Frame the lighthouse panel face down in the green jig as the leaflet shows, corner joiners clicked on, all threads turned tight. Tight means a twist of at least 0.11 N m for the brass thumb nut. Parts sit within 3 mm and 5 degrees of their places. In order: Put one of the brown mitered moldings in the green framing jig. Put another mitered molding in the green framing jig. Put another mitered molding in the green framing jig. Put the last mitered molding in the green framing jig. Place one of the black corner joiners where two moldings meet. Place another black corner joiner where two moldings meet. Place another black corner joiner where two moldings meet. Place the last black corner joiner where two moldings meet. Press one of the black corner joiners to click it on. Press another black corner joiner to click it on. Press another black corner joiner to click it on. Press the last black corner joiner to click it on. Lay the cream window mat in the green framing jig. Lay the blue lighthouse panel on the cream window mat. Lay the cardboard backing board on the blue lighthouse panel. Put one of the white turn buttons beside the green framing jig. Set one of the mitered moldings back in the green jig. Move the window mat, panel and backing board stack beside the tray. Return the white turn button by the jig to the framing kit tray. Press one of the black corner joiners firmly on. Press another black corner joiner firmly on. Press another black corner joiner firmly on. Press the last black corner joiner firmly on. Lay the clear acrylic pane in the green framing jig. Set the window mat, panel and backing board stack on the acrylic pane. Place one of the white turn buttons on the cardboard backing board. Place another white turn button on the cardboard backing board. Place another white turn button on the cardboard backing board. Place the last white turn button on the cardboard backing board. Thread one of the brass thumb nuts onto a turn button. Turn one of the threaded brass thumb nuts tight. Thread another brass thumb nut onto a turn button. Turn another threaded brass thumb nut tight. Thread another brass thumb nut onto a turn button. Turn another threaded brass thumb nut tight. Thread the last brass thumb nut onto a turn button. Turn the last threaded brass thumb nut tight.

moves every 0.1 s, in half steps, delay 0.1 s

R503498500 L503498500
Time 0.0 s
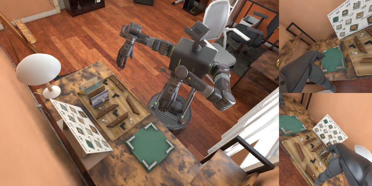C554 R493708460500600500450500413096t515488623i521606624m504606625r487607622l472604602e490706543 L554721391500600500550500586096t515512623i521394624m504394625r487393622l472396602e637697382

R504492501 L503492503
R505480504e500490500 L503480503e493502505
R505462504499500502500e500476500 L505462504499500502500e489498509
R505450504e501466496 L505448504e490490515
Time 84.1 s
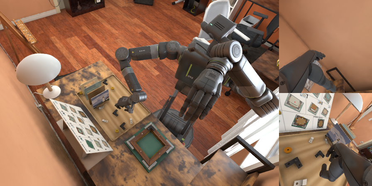C554 R486768404500600500408500538014t517527606i517567608m506544574r490540566l479539560e487698466 L543612314467581452546559567096t515512623i521394624m504394625r487393622l472396602e633634338

R439520534500536500500
R448540529502530501500e502508507
R470558516502518501500e504516493
R491564508e505520486
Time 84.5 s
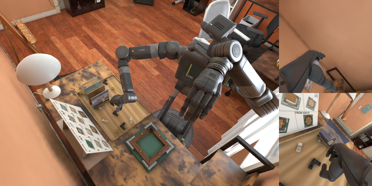C554 R475775409500600500418500557014t517527606i517567608m506544574r490540566l479539560e488699468 L543612314467581451546559567096t515512623i521394624m504394625r487393622l472396602e633634338

R502544501
R503516500499500502500
hold
hold
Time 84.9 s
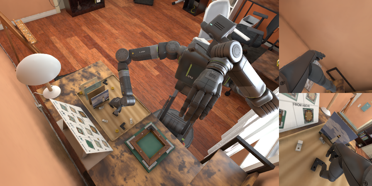C554 R475781410500600500418500557014t517527606i517567608m506544574r490540566l479539560e488701466 L543612314467581452546559567096t515512623i521394624m504394625r487393622l472396602e633634338

hold
R504512498
R506528500
R506536500
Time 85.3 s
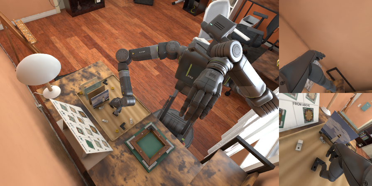C554 R475784409500600500418500557014t517527606i517567608m506544574r490540566l479539560e488703465 L543612314467581451546559567096t515512623i521394624m504394625r487393622l472396602e633634338

R503530500
R503522500
R503514500
hold
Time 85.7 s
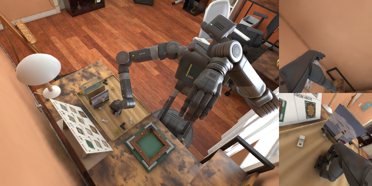C554 R475789409500600500418500557014t517527606i517567608m506544574r490540566l479539560e489705464 L543612314467581452546559567096t515512623i521394624m504394625r487393622l472396602e633634338

R503502500
Rt500503500i500498501
Rt500505500i500496501
hold
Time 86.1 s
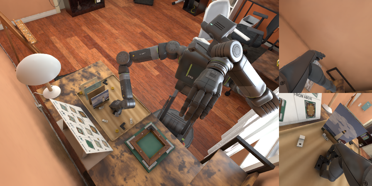C554 R475790409499600500418500557012t517528606i518566607m506544574r490540566l479539560e489705464 L543612314467581451546559567096t515512623i521394624m504394625r487393622l472396602e633634338

Ri500496501
Ri500496501
Rt500501501i500496501
Rt500502500i500496500
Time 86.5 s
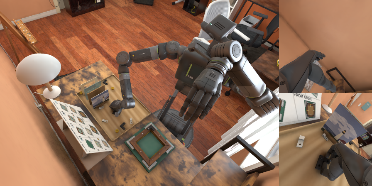C554 R475789410499600500418499557006t517532606i518562607m506544574r490540566l479539560e489705464 L543612314467581451546559567096t515512623i521394624m504394625r487393622l472396602e633634338

Rt500503500i500496500
Rt500500499i500499499
Rt501502499i501497499m500500497r500500498l500500498
Rr500500497
Rt500503499m500500497r500500497l501500497
Ri500496499m500500497r500500497
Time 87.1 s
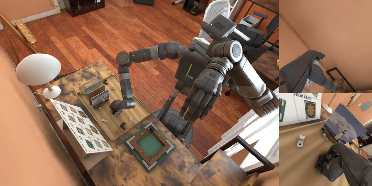C554 R475790410499600500418499557004t518533606i519561607m507544571r490540563l479539557e489705464 L543612314467581451546559567096t515512623i521394624m504394625r487393622l472396602e633634338

Rm500500497r500500497l501500497
Rm500500497r500500497
hold
R506486500m500500497r500501498l500501498
